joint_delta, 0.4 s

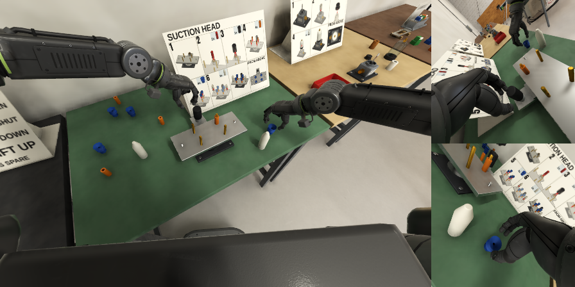R joints 99 68 -117 111 86 -35 0, 495 -245 50, 0 0 -100, 73 68 0, 41, tips 13 12 104, 20 66 106, 5 67 105, -8 34 55, -18 33 50. L joints 115 36 -124 101 116 -30 -13, 531 62 135, 2 -3 -100, -46 89 -4, 26, tips 12 -20 105, 20 -59 106, 5 -59 105, -8 -33 54, -18 -34 48. Torso joints 702. Base. Camera 124 -5 509, 54 -4 -84, -7 -100 0

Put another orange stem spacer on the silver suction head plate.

R499500499499499501500501t500500500i500500500m500500500r500500500l500500499 L444599486446471487460501t500500500i500500500m500500500r500500500l501501503 B500500500
